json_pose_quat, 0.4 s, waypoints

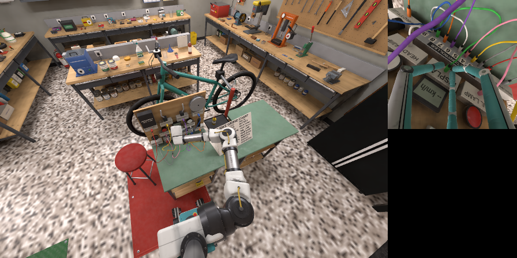R 725 -87 167, 54 -8 -84, -10 98 -15, 16, tips 0 -29 200, 6 3 199, -6 4 200. Base. Camera 13 -28 1167, 57 -17 -81, -30 -95 -1
{"arm": {"position": [0.725, -0.087, 0.167], "rotation": [0.276, -0.072, 0.957, -0.060], "gripper": 0.016, "thumb": [0.000, -0.029, 0.200], "index": [0.006, 0.003, 0.199], "middle": [-0.006, 0.004, 0.200]}, "base": [0.000, 0.000, 0.000]}

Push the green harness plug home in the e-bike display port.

{"arm": {"position": [0.740, -0.087, 0.153], "rotation": [0.275, -0.072, 0.957, -0.061], "gripper": 0.015, "thumb": [0.000, -0.028, 0.199], "middle": [-0.006, 0.003, 0.200]}}
